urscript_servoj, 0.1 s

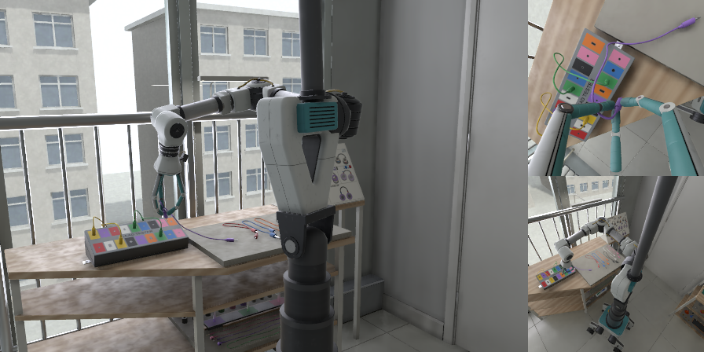R joints 103 17 -105 95 -98 77 96, 546 43 160, 28 -4 -96, -92 28 -28, 8, tips 0 -8 198, 13 7 199, -7 4 199. Torso joints 340. Base. Camera -628 870 533, 65 -74 -18, -75 -66 -1
servoj([1.7983, 0.2979, -1.8254, 1.6602, -1.7126, 1.3390, 1.6769])
rq_move(243)
set_thumb([0.000, -0.008, 0.198])
set_index([0.013, 0.007, 0.199])
set_middle([-0.007, 0.004, 0.199])
set_torso([0.340])
set_base([0.000, 0.000, 0.0000])

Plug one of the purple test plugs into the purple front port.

servoj([1.7836, 0.3504, -1.8129, 1.7613, -1.8809, 1.2168, 1.8761])
rq_move(255)
set_thumb([0.000, 0.000, 0.195])
set_index([0.001, 0.000, 0.194])
set_middle([0.004, -0.003, 0.195])
